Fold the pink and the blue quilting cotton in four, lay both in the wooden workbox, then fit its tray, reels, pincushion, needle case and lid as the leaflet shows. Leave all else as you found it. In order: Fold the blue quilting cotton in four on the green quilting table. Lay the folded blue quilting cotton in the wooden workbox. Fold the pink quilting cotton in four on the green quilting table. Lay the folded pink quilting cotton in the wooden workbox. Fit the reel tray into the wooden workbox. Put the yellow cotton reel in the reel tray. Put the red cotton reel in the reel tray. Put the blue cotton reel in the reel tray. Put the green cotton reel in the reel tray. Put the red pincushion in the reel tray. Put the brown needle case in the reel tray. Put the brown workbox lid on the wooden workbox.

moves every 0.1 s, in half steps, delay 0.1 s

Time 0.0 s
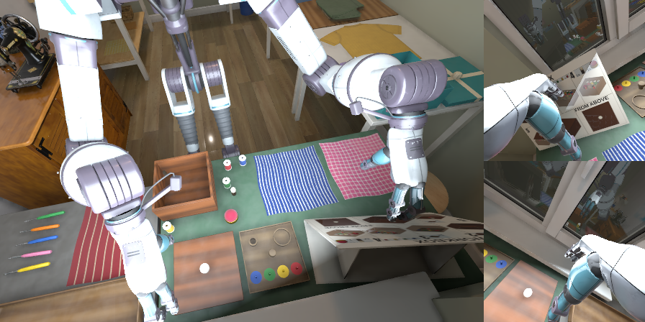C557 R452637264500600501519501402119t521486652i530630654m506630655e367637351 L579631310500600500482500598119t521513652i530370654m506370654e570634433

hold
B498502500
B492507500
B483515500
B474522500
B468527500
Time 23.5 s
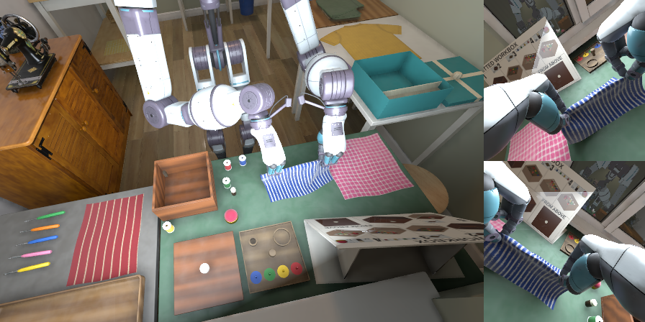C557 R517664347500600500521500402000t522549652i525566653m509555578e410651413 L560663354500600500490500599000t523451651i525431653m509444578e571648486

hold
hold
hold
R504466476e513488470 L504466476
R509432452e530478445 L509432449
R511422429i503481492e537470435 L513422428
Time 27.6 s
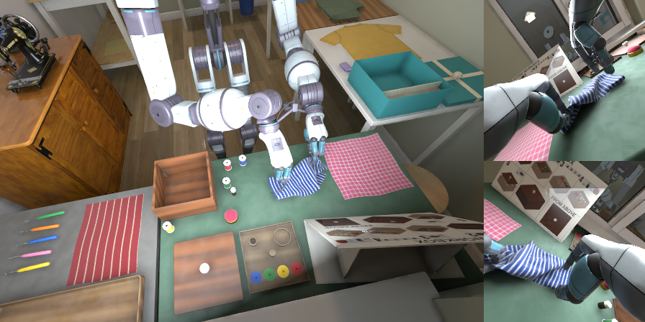C557 R523672349500600500523500403026t521526653i522590655m509554593e415653417 L558679368506587450491550586000t522450652i525431653m509444578e550643531

hold
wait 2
R500518503
R499536504
R496546507
R497542506
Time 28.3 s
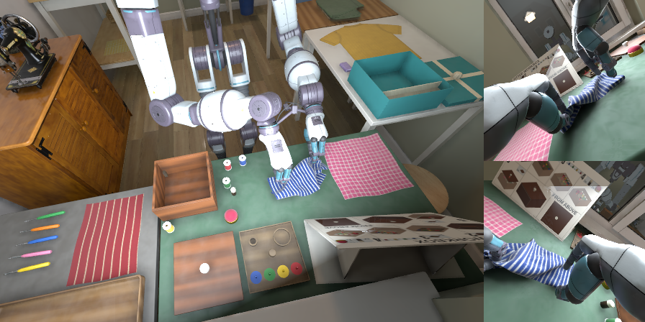C557 R523676350500600500523500403027t521525653i522591655m509554593e414653418 L558679368506587451491550586000t522450652i525431653m509444578e550643531

R499532504
R500524503
R500520500
R500518500e494498497
R500510500e496498496
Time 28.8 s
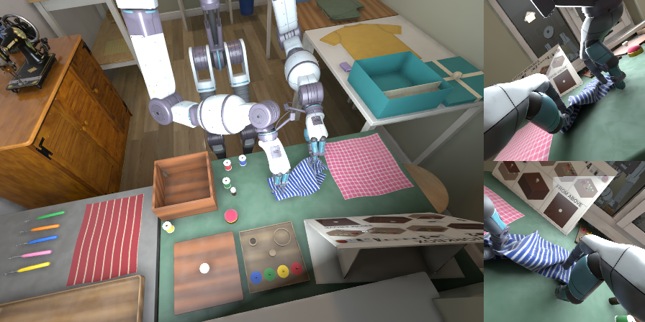C557 R523684351500600500523500403026t521525653i522590655m509554593e413654421 L558679368506587450491550586000t522450652i525431653m509444578e550643531

Ri500501500
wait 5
Ri499501500
hold
Ri500502500
L500500497
Rt501500501
L501500499
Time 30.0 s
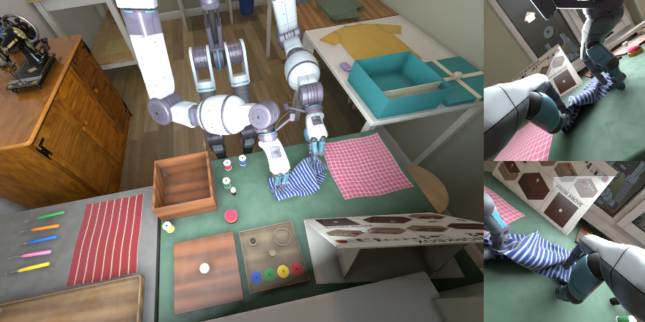C557 R523684351500600500523499403026t521526653i522591654m509554593e412654421 L558679368506587450491550586000t522450652i525431653m509444578e550643531

hold
Rt500502500i500498500
Rt500503499
Rt501508498i501494499m500500498
Rt501512498i501490499m500499496
R500510500t501512498i502488498
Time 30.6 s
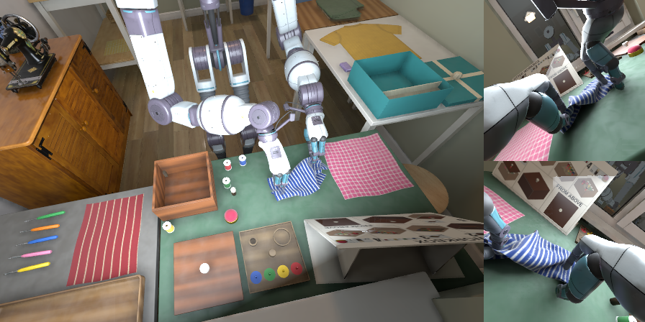C557 R523684351500600500523500403020t522530652i522588654m509554592e412654420 L558679368506587450491550586000t522450652i525431653m509444578e550643531

Rm500500496
Rt500506499i501493499m500500496
Rm500500496
Rt500509498i501492498m500500496
Rt500509498i501491498m500500496
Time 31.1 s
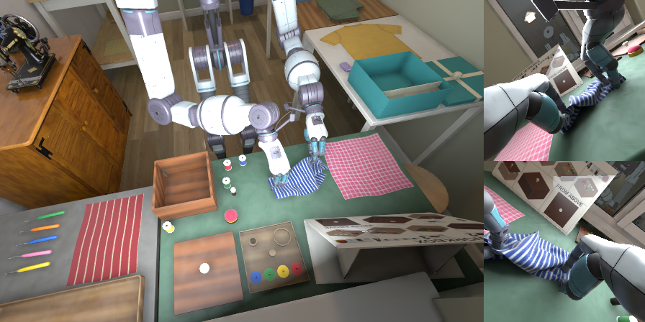C557 R523685351500600499523499403004t522541651i524577653m509554585e412654421 L558679368506587450491550586000t522450652i525431653m509444578e550643531

Rt501513497i502488497m500500496
Rm500501497
Rt501511497i501490497m500501498
Ri501491498m500502498
Rt501512496i502488497
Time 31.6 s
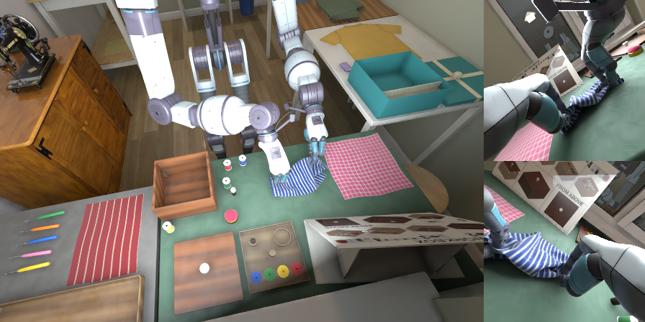C557 R523685351500600500523500403000t522551649i525568651m509555580e412654421 L558679368506587450491550586000t522450652i525431653m509444578e550643531

Rt501513496i502488496
R499506501t502515495i503486495
Rt502515495
Rt502515494i502485494
R500508500t502515494i502484494
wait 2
Rt502517494i502483493
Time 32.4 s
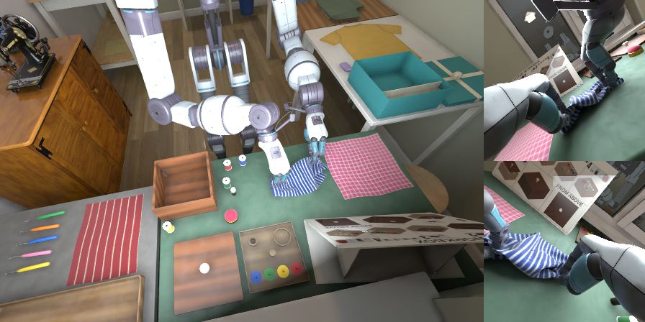C557 R523685351500600499523499403000t522553650i527566652m509556579e412654421 L558679368506587450491550586000t522450652i525431653m509444578e550643531

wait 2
Rt502518493
Ri502482492
R500506500 L500500497
R497492500 L500494494
R497478500 L503490492
R497466500 L503484489503500500500
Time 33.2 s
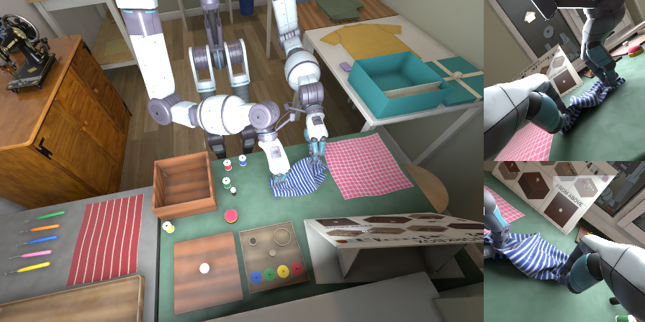C557 R523684351500600500523500403000t521553651i525567653m509556579e412654421 L558678367506587451491550586000t522450652i525431653m509444578e550643531

R494464500 L501482487510502501500
R490466499501498501500 L503480483520504503500
R487468499501496501500t501496502i499504502m499498514 L506478480527504501500
R486468500500496500500t501498502i500502502 L506476477531504503500
R486472500t501499502i500501502e487494487 L503478480528504503500
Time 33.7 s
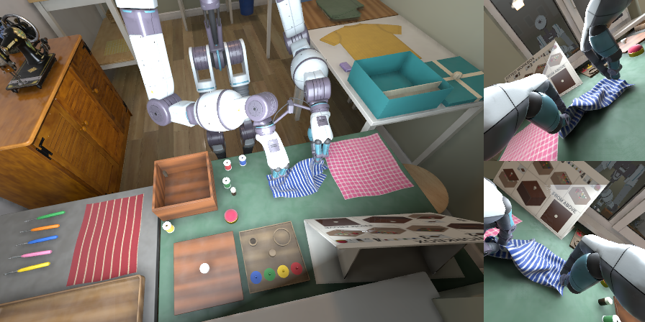C557 R521674351500600500524500403000t521551652i525568654m508554586e412653419 L559673363504593464493536593000t522450652i525431653m509444578e558644523

R490482499i500497501 L500484489517502503500i504520492
Ri500495500 L500494497
Rt501509497i501490496m501500499
Rt502520493i503481492m501500496
Rt502512496i502489496 Li501520491
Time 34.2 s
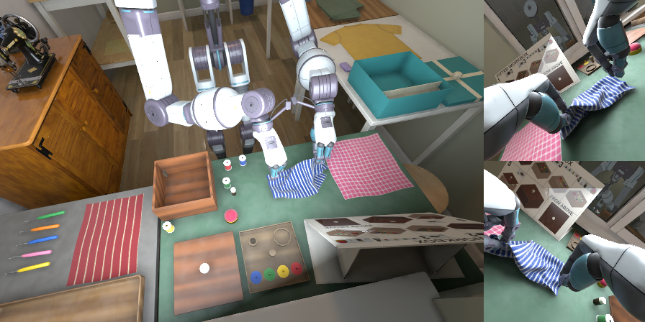C557 R519671351500600500525500403000t521551653i525566655m509554592e410653417 L559671362502596474493526596000t524451652i527431654m509444578e566645514

Rt501504499i501497499m500500496
Rt501502499i501497499m500500496
Ri501497499m500500496
R503502500t501502499i501498499
R513506493500498500500t501497500i500503500m500500501
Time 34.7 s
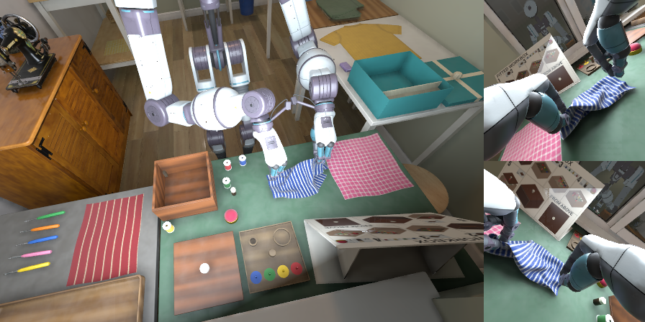C557 R519671351500600500525500403000t521551653i525567655m509554585e410652417 L559671362502596474493526596000t522451652i525431653m509444578e566645514

R520512486t500496500i499502500m500500506
R525514483500498500500t500491500i499506500m500501508
R523514486500498500500t500490500i499509500
Rt500489500i498511500
Rt500489500i498511500
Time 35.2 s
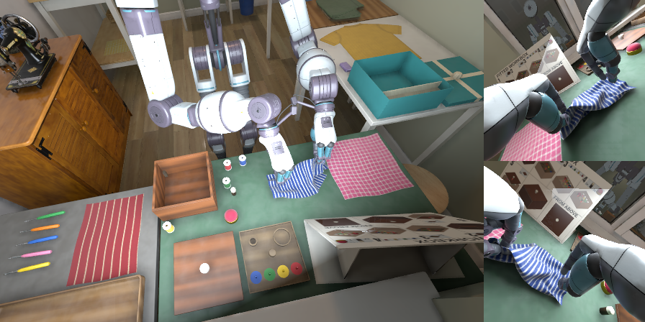C557 R524674347500600500527500404003t521541653i524575655m509555592e414652415 L559671362502596474493526596000t522451652i525431653m509444578e566645514

R500500500t500489500i498510500
Rt500489500i498510500
Ri499508500
hold
hold
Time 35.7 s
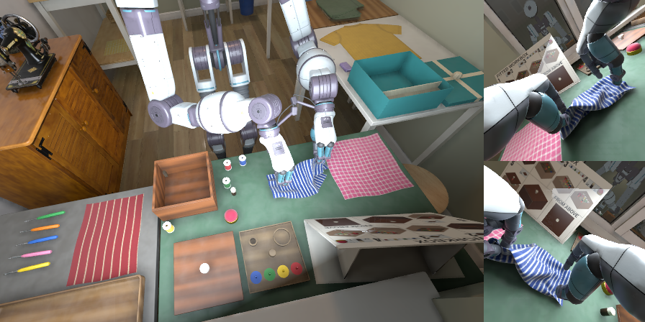C557 R524674347500600500527500404026t521527653i522590655m509555593e414652415 L559671362502596474493526596000t522451652i525431653m509444578e566645514

R499500501i500499500
Ri500499500
hold
hold
R500530500
R500554500
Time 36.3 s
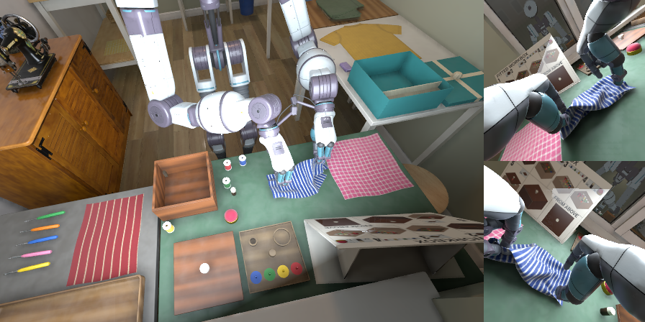C557 R524674347500600500527500404027t521526653i522591655m509555593e414652415 L559671362502596474493526596000t522451652i525431653m509444578e566645514

R500552500
R500530500
R500520500e493500499
R500518500
R501510499t501500501
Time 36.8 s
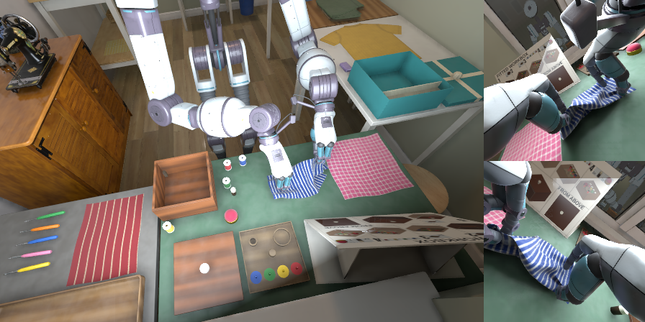C557 R524684347500600500527500404027t521526653i522591655m509555593e413653418 L559671362502596474493526596000t522451652i525431653m509444578e566645514

Ri500501500
R500510500
Ri500501500
Rt501502500i500498500
Rt501503500i500497500
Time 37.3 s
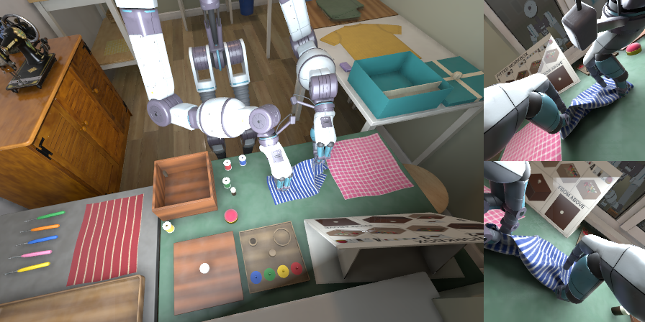C557 R524684347500600500527500404026t521526653i522590655m509555593e412653417 L559671362502596474493526596000t522451652i525431653m509444578e566645514

Rt501508499i501493499m500499497
Rt502513498i502488498m500499496
Rt502516497i502487497
Rt502520496i502486497m500500496
Ri501491498m500500496
Rt500507499i500497500m500500496
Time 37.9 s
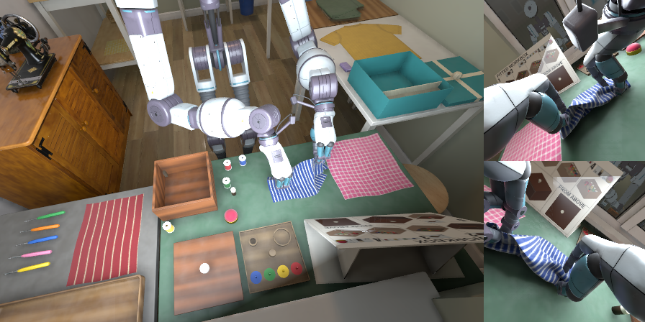C557 R524685347500600501527501404006t522538651i524575652m509554588e412653417 L559671362502596474493526596000t522451652i525431653m509444578e566645514

Rt500500501i500502501m500500496
Rt499497502i499504502m500500496
Ri499504502m500500498
Rt499493502i499506502m500500503
Rt499494502i499508502m499500511
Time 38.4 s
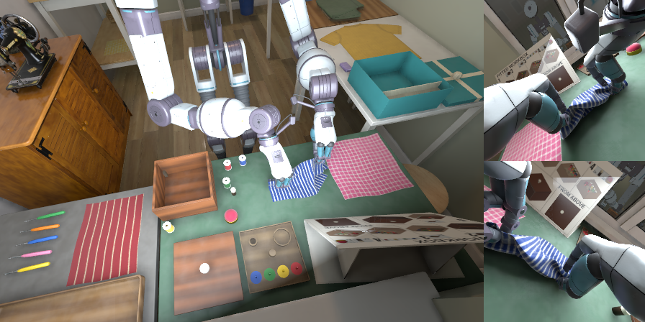C557 R524685347500600500527500404000t522544651i524573652m509554582e412653417 L559671362502596474493527596000t522451652i525431653m509444578e566645514

R499508501t499498501i499504501m499500508
Rt500503500i500498500m500501502
Rt501509498i501491498m500500496
Rt501512497i502488497
Rm500500496
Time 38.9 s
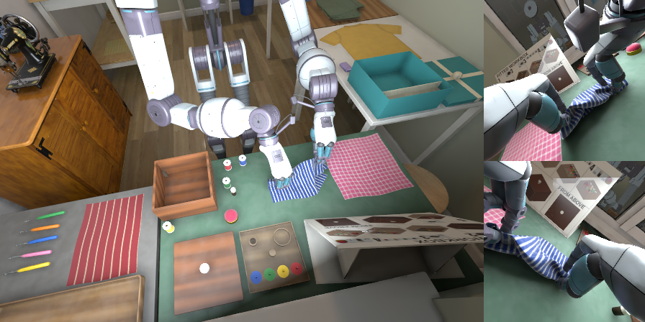C557 R524685347500600500527500404000t522545651i524573653m509554589e412653417 L559671362502596474493526596000t522451652i525431653m509444578e566645514

Rt501513496i502490497m500500496
Rt501512496m500500496
Rt501517494i502485494m500500496
Rt502519493i503484493m500500496
Ri503483493m500501497
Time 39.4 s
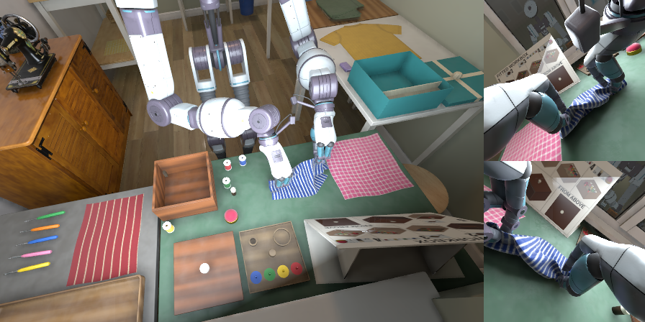C557 R524685347500600500527500404000t522548651i525569652m509554582e412653417 L559671362502596474493526596000t522451652i525431653m509444578e566645514

R500510500m500501498
hold
Rt502519493m500501499
hold
hold
Ri503482493
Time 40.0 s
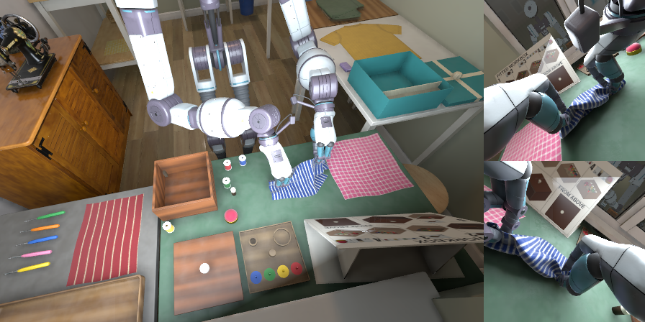C557 R524685347500600500527500404000t522549651i525569653m509556579e412653417 L559671362502596474493527596000t522451652i525431653m509444578e566645514

R500506500
R499492499 L501494496
R499474499t502519493 L501486490
R497458497 L501478487503500500500
R494452497 L501474484507500501500
R492444492500502500500t502520492i503481492 L503460475516498501500
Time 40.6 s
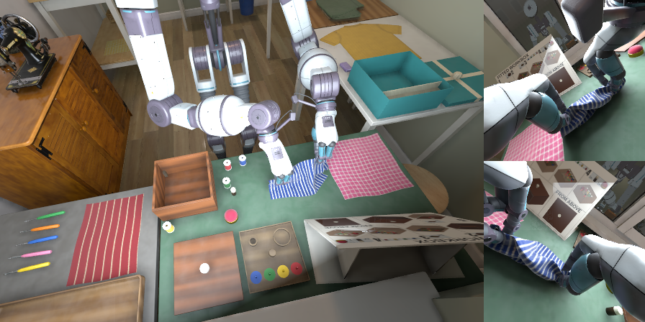C557 R524679347500600500527500404000t522549651i525569653m509556579e413653417 L559668360502597475493525597000t522451652i525431653m509444578e567645511

R489438486e506490475 L504450465524498501500
R487434479501504501500e507486467 L504444456530498501500
R487438473501504501500 L506444452531498503500
R493444467 L506446449523500503500
R496450459 L509452446513500501500
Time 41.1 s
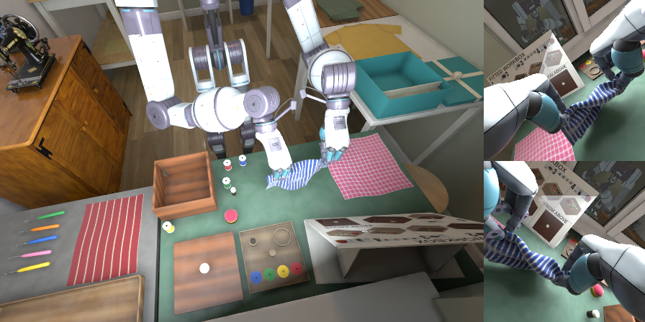C557 R521662342500600500524500403000t522549651i525569653m509556579e414650410 L560655351500600496492504600000t522451652i525431653m509444578e576646486

R499454451 L510460442506500500500
R501462448 L510466442
R503480466 L507482462
L503494486
hold
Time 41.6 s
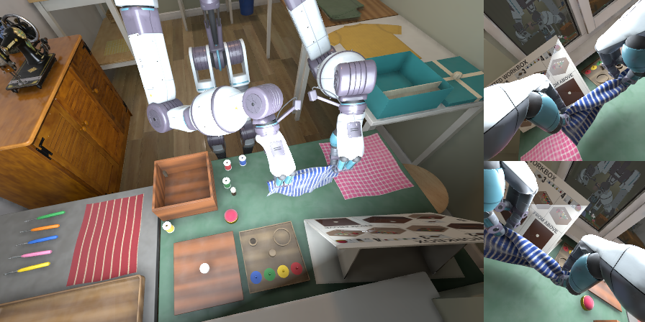C557 R521654331500600500524500403000t522549651i525569653m509556579e419646402 L563647338500600500492500600000t522451652i525431653m509444578e580643465

hold
hold
hold
L500504500
R499502499
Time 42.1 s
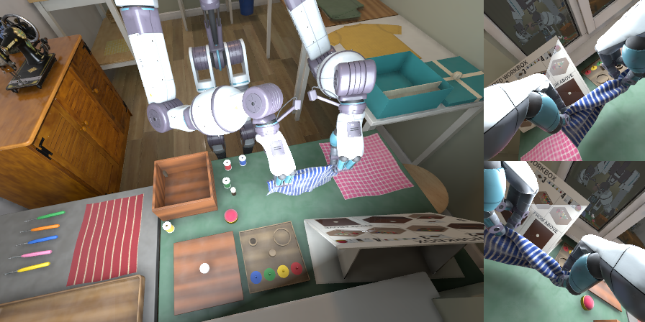C557 R521653331500600500524500403000t522549651i525569653m509556579e419646402 L562647339500600500492500600000t522451652i525431653m509444578e580643465

hold
R500500500
hold
hold
hold
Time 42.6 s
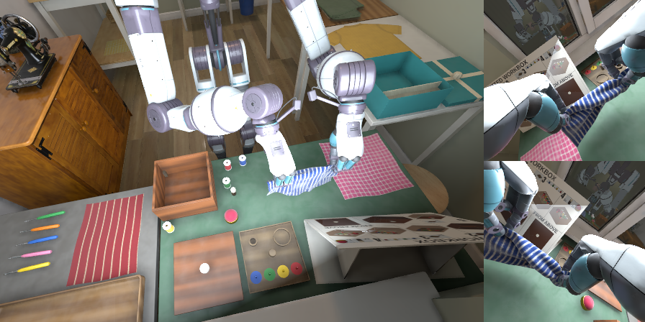C557 R521654331500600500524500403000t522549651i525569653m509556579e419646402 L562647339500600500492500600000t522451652i525431653m509444578e580643465

hold
hold
hold
hold
hold
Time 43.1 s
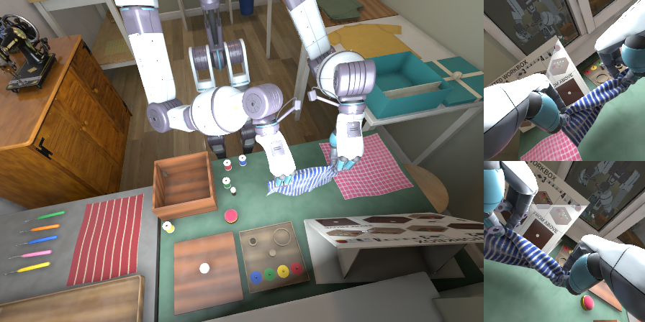C557 R521654331500600500524500403000t522549651i525569653m509556579e419646402 L562647339500600500492500600000t522451652i525431653m509444578e580643465

hold
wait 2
R499518493499500499500 L501514496497500500500
R497538489494502497500e480504508 L501530493494500500500
R496548504489502497500 L499544510490500499500
R494544525484500496500 L496548533484500499500
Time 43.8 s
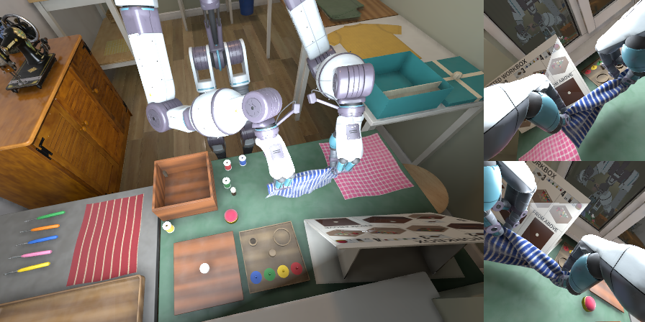C557 R520657330500600499523499403000t522549651i525569653m509556579e417646403 L563650338500600498492502600000t522451652i525431653m509444578e579644467

R493544541482498496500 L493550549480500497500
R491542542480500494500 L493546555479500499500
R493538541479500496500 L491546554477500497500
R494536537477500494500 L490548552476500499500
R493536538477500494500e459512547 L491548554475500497500
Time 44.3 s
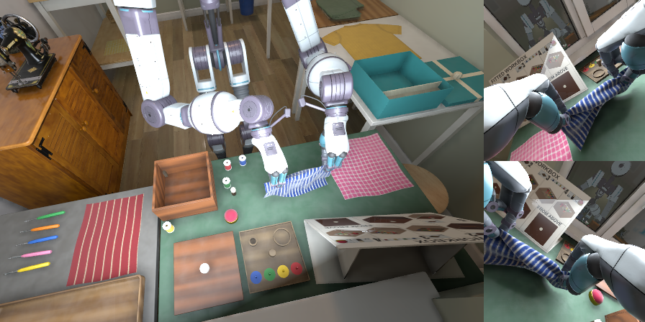C557 R519668338504598482523482404000t522549651i525570653m509556579e407652415 L561662348502598481492519598000t522451652i525431653m509444578e572647492

R492536540477500494500 L490548555475500497500
R492534540477500494500 L490546555475500497500
R493534541479500496500 L490548555475500497500
R493536541479500496500 L493548555475500497500
R493534535480500494500 L491544551476500499500
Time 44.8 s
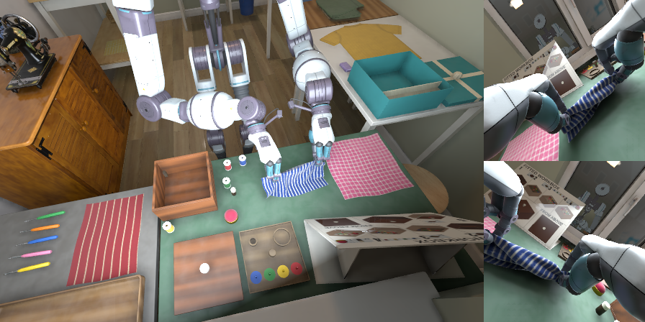C557 R517677348509593463522462410000t522550651i525570653m509556579e398655428 L559674362504592460493540591000t522451652i525431653m509444578e560644521

R496522524487500496500 L494528534
L497512511494500500500
hold
L501504499
hold
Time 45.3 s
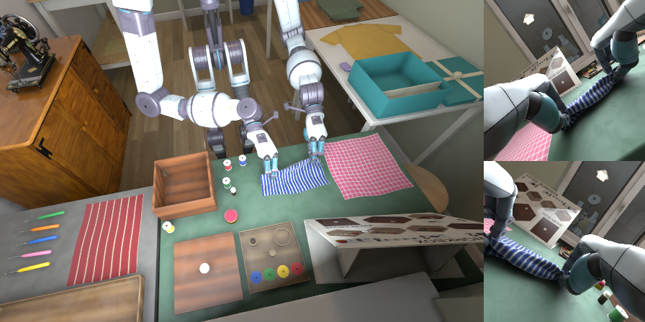C557 R516681352511588455521453414000t522550651i525570653m509556579e394655435 L558679368504586450493550586000t522451652i525431653m509444578e554641532

Rt502518493i503482493 Lt502481492i504519492
Rt501509496i501490496m500500502 Lt501490496i502510496m500500502
Rt499494500i498503500m500498509 Lt499505500i499496500m500501508
Rt499486502i497511502m500500510 Lt498513501i497488501m500503511
Rt499485502i498513502m500499511 Lt498515502i497487502m500502510
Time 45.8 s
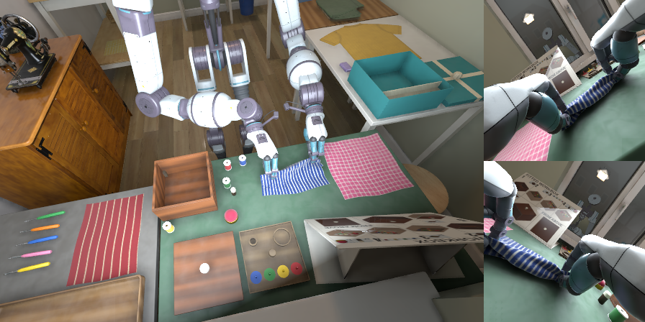C557 R516681352511588455521453414000t522548651i525569653m509555582e394655435 L558680368504587450493550586000t523451651i525431653m509445581e554641532

Rt499490502i498509502 Lt499511502m500502505
Rt500497500i500502500 Lt500504501i499497501m499500503
Lm499499502
Ri500499500 Li500501500
Lm500499501
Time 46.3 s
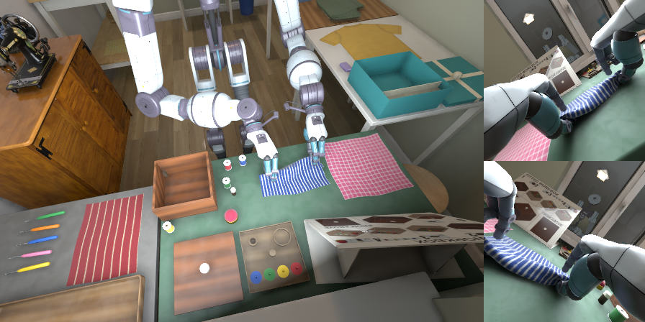C557 R516681352511588455521453414012t522535653i523581655m509554593e394655435 L558680368504587450493550586012t521465654i523418655m508447592e554641532

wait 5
R500498500
hold
hold
hold
R496492527t500497501i500502500e490500510 L496494524t500501500i500499500
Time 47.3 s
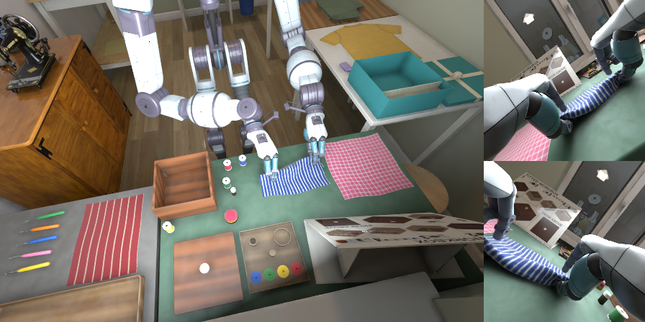C557 R516681352511588455521453414012t522535653i523581655m509554593e394655435 L558680368504587450493550586012t521465654i523419655m508446593e554641532

R491480554t500498501e482500521 L491488545t500500499
R487466561504494501500t500495500i500505499 L491474545506504500500t500504500i499496500
R487456549510490504500t500500499i500501500 L496462530514510500500t500501500i500500499
R487446533517484506500t500497500i499503500 L500448506523518500500t500503500i499497499
R492444523521480507500t500495500i499505500 L504444490527520501500t500505500i499494500
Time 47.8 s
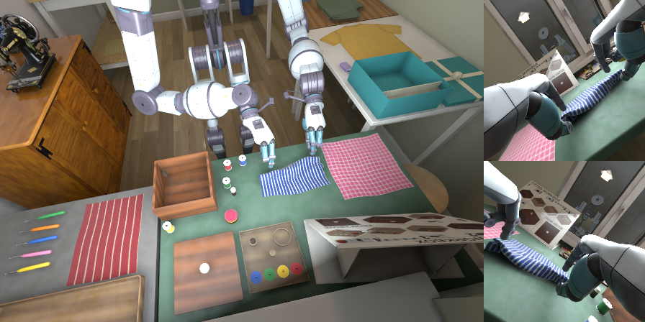C557 R514673365512591459526458413017t522532653i523584655m509554593e390655438 L556673377502590456497544590015t521467653i523418655m508446593e559635539

R494460511514486506500t500493500i499506499e487490467 L504460490520514500500t500507500i499492500
Rt500495500i499505500e496496482 L501484496
hold
hold
hold
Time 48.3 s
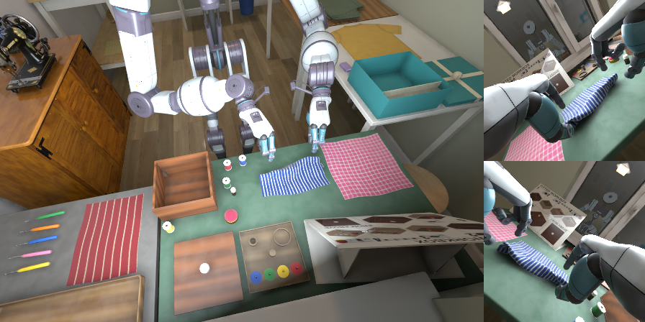C557 R513667367512594468534465412027t521526653i522591655m509554593e387654433 L556667376499594466505534594026t521474653i522410654m508446593e578630532

hold
hold
R501500499 L501500499
hold
hold
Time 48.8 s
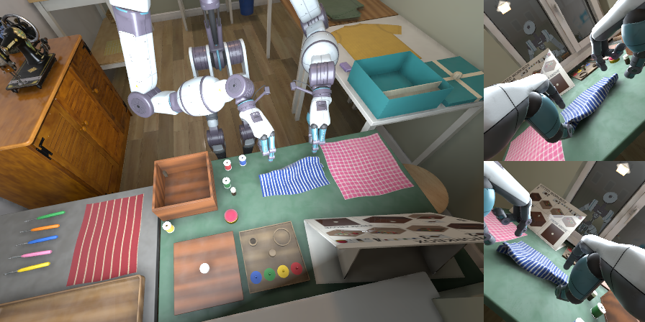C557 R513667367512594468534466412027t521525653i522591655m509554593e387654433 L556667376499594466505534594026t521474653i522410654m508446593e578629532

hold
R501500482508486506500 L503500480510514499500
R503500463516474510500 L506500460518526496500e613464418
R504500451518468513500 L511502449521532493500
R506506452518466513500 L510506451523532494500
R506502455518466513500 L510500453523532494500
